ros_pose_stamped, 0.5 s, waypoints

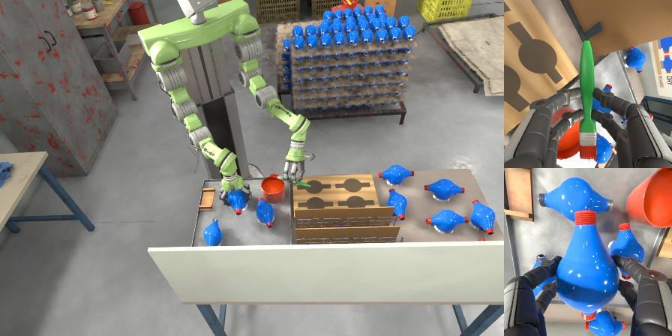R 579 -163 167, 4 3 -100, 36 93 4, 69, tips 19 -44 146, 18 42 146, -18 41 146, -18 -43 147. L 632 97 182, 41 -42 -81, 31 -77 56, 12, tips 18 12 146, 18 -16 146, -18 -11 145, -18 11 145. Base. Camera 1538 -410 1396, -65 23 -73, 45 88 -12
right_pose: {position: {x: 0.5787, y: -0.1633, z: 0.1665}, orientation: {x: 0.181, y: 0.983, z: 0.018, w: 0.016}}
right_gripper: {position: 0.0694}
right_thumb: {thumb_x: 0.0188, thumb_y: -0.0436, thumb_z: 0.1463}
right_index: {index_x: 0.0184, index_y: 0.0419, index_z: 0.1465}
right_middle: {middle_x: -0.0184, middle_y: 0.0414, middle_z: 0.1463}
right_ring: {ring_x: -0.0184, ring_y: -0.0432, ring_z: 0.1466}
left_pose: {position: {x: 0.6317, y: 0.0973, z: 0.1816}, orientation: {x: 0.926, y: 0.215, z: 0.159, w: 0.266}}
left_gripper: {position: 0.0120}
left_thumb: {thumb_x: 0.0183, thumb_y: 0.0123, thumb_z: 0.1456}
left_index: {index_x: 0.0184, index_y: -0.0157, index_z: 0.1461}
left_middle: {middle_x: -0.0184, middle_y: -0.0112, middle_z: 0.1455}
left_ring: {ring_x: -0.0184, ring_y: 0.0106, ring_z: 0.1454}
base: {forward: 0.0000, left: 0.0000, turn_left: 0.000}

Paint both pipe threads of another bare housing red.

right_pose: {position: {x: 0.6270, y: -0.2024, z: 0.1125}, orientation: {x: 0.321, y: 0.947, z: -0.002, w: 0.001}}
right_gripper: {position: 0.0546}
right_thumb: {thumb_x: 0.0186, thumb_y: -0.0081, thumb_z: 0.1376}
right_index: {index_x: 0.0234, index_y: -0.0101, index_z: 0.1265}
right_middle: {middle_x: -0.0134, middle_y: -0.0096, middle_z: 0.1263}
right_ring: {ring_x: -0.0134, ring_y: 0.0118, ring_z: 0.1257}
left_pose: {position: {x: 0.6317, y: 0.0982, z: 0.1813}, orientation: {x: 0.926, y: 0.217, z: 0.160, w: 0.264}}
left_gripper: {position: 0.0000}
left_thumb: {thumb_x: 0.0184, thumb_y: -0.0198, thumb_z: 0.1256}
left_index: {index_x: 0.0174, index_y: 0.0303, index_z: 0.1141}
left_middle: {middle_x: -0.0189, middle_y: 0.0326, middle_z: 0.1111}
left_ring: {ring_x: -0.0194, ring_y: -0.0315, ring_z: 0.1143}
base: {forward: 0.0005, left: 0.0004, turn_left: 0.000}
